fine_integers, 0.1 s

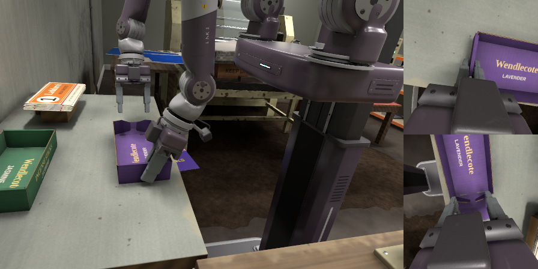R 440 -124 84, -3 34 -94, 100 7 -1, 65. L 418 126 20, 42 2 -91, 5 -100 0, 14. Base. Camera 472 639 357, -28 -87 -41, -96 26 11
43959,-12355,8401,-19518,-20966,-3335,6504,41790,12574,2045,-30564,-833,-6697,1387,0,0,0

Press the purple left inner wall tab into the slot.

43928,-13088,7407,-19521,-20964,-3338,6362,41791,12574,2029,-30570,-835,-6698,1387,0,0,0
